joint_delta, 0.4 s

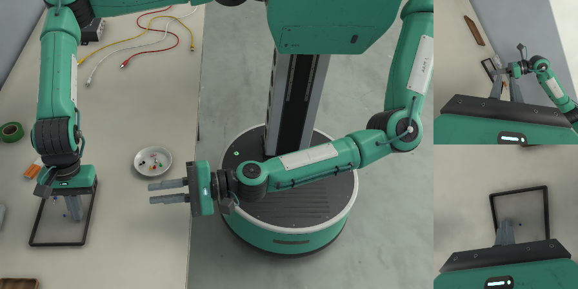R joints 69 80 -82 90 -95 64 6, 568 -597 20, 24 2 -97, 7 -100 0, 0. L joints 54 -14 -76 60 140 -11 143, 565 -412 97, 16 -99 0, -58 -10 81, 18. Torso joints 574. Camera 1078 -270 830, -67 -1 -75, -2 100 0

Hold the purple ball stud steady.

R525508526539493534525500 L500500500501500500500500
